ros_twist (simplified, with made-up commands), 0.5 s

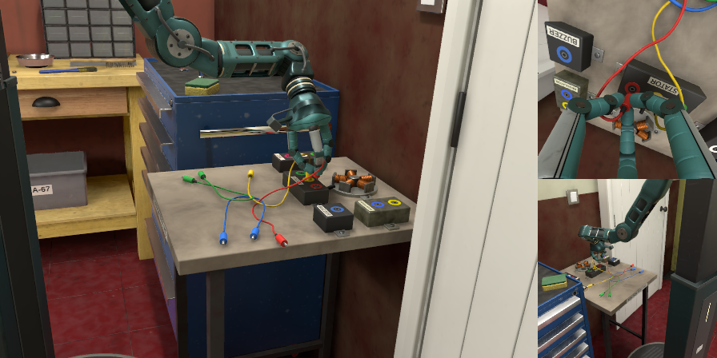R 545 75 877, 23 -12 -97, -6 99 -13, 8, tips 0 -14 152, 10 6 151, -10 6 150. Base. Camera 338 -949 1246, 9 93 -36, 100 -9 3

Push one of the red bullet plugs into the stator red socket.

twist: {linear: {x: 0.000, y: 0.001, z: -0.024}, angular: {x: -0.13, y: -0.20, z: 0.01}}
gripper: {position: 0.013}
thumb: {thumb_x: 0.000, thumb_y: 0.000, thumb_z: 0.000}
index: {index_x: 0.000, index_y: 0.000, index_z: 0.000}
middle: {middle_x: 0.000, middle_y: 0.000, middle_z: 0.000}
cmd_vel: {linear: {x: 0.000, y: 0.000}, angular: {z: 0.000}}
